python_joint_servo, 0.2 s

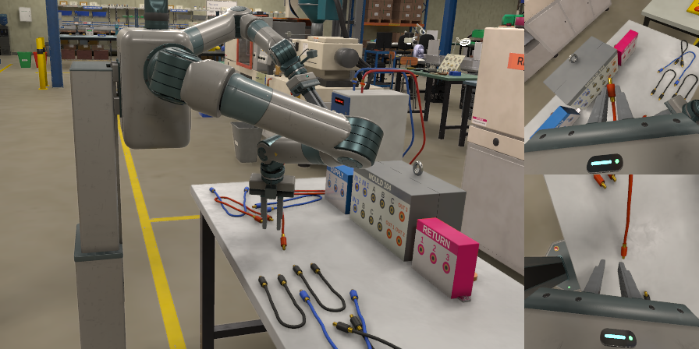R joints 73 27 -114 131 -135 67 49, 384 -31 944, 11 25 -96, 91 -40 0, 31. L joints 112 40 -111 129 -116 47 -123, 585 57 1241, 46 -45 -77, -71 -71 0, 17. Torso joints 895. Base. Camera -99 -1466 1544, 29 92 -28, 96 -29 3
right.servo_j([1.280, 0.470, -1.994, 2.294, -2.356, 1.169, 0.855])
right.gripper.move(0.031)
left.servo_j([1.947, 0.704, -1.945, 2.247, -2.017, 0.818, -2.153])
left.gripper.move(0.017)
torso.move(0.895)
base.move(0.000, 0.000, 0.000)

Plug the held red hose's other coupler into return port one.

right.servo_j([1.286, 0.464, -1.999, 2.261, -2.338, 1.139, 0.810])
left.servo_j([1.948, 0.704, -1.945, 2.247, -2.014, 0.818, -2.154])
left.gripper.move(0.000)
